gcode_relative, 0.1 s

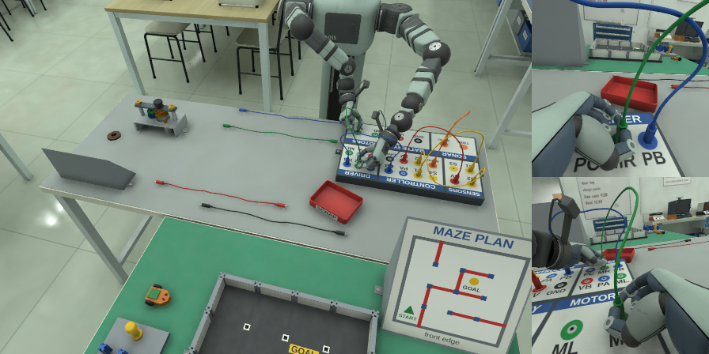R 539 146 54, 45 70 -55, 87 -49 8, 2, tips 16 29 90, 15 48 91, 6 38 53, -8 36 47. L 718 159 53, 19 -78 -60, -97 -26 2, 2, tips 15 -29 89, 16 -48 92, 5 -38 53, -9 -36 47. Base. Camera 1630 155 925, -65 -23 -73, -29 96 -5

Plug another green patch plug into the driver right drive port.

T1 G91 G1 X0.0 Y0.0 Z0.0 A0.0 B0.0 C0.0 S0.0
T2 G91 G1 X0.0 Y0.0 Z0.0 A0.0 B0.0 C0.0 S0.0
